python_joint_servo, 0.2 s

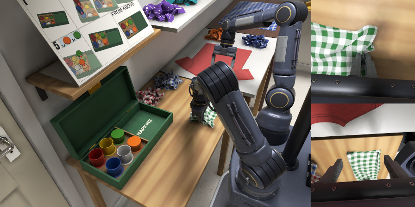R joints 2 9 -29 96 6 78 -123, 371 -359 114, 0 38 -93, -100 -1 0, 90. L joints -29 36 13 108 -25 48 59, 360 -40 14, 0 -11 -99, -1 99 -11, 8. Torso joints 331. Base. Camera 93 744 802, 42 -65 -64, -87 -49 -8
right.servo_j([0.038, 0.157, -0.504, 1.670, 0.109, 1.357, -2.142])
right.gripper.move(0.090)
left.servo_j([-0.500, 0.632, 0.222, 1.886, -0.428, 0.834, 1.021])
left.gripper.move(0.008)
torso.move(0.331)
base.move(0.000, 0.000, 0.000)

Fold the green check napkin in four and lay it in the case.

right.servo_j([0.038, 0.158, -0.504, 1.669, 0.109, 1.358, -2.141])
left.servo_j([-0.501, 0.638, 0.220, 1.889, -0.431, 0.818, 1.024])
left.gripper.move(0.003)
